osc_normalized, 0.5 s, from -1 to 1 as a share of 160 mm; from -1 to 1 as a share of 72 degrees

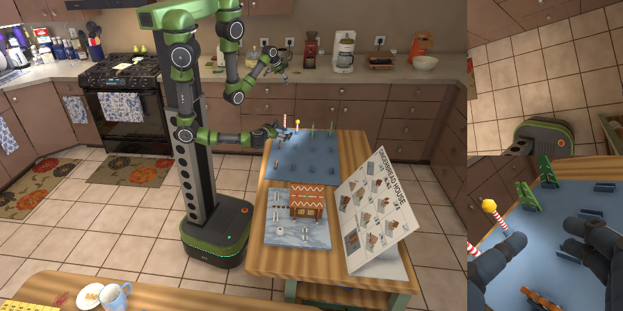R 452 83 111, 62 71 -33, 69 -70 -20, 33, tips 0 -26 146, 12 25 147, -12 24 147. L 229 574 206, -26 49 -83, 95 -2 -30, 126, tips 0 83 140, 12 -83 141, -12 -82 142. Base. Camera 809 -1265 942, -37 73 -57, 91 42 -6

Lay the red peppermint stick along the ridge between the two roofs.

[-0.252, 0.380, -0.112, 0.059, -0.133, 0.239, 0.47, 0.000, 0.000, 0.000, 0.000, 0.000, 0.000, 0.000, 0.000, 0.000, 0.000, 0.000, 0.000, 0.000, 0.000, 0.000, -1.00, 0.000, 0.000, 0.000, 0.000, 0.000, 0.000, 0.000, 0.000, 0.000, 0.000, 0.000, 0.000]
